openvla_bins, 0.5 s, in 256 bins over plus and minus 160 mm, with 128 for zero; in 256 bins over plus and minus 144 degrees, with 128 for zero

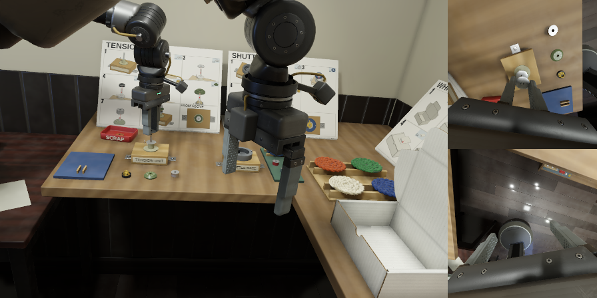R 43 49 494, -10 90 41, 56 39 -73, 110. L -203 -57 966, -10 90 42, -43 34 -84, 26. Camera 462, 10 -90 -41

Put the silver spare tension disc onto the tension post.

128 128 128 128 128 128 255 127 137 133 128 128 128 38
